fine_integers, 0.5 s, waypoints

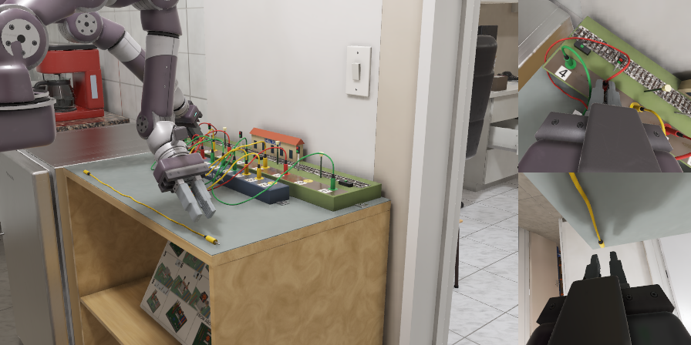R 346 -314 52, 2 -75 -66, 100 3 0, 21. L 670 247 69, 60 29 -74, 43 -90 0, 9. Base. Camera -167 -1174 408, 58 77 -27, 80 -61 -1
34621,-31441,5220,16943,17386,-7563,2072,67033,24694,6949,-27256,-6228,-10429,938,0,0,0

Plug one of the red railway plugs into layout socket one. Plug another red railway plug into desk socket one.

34640,-31431,5226,16980,17347,-7569,2072,66874,24815,5949,-27180,-6251,-10324,0,-5,-20,0
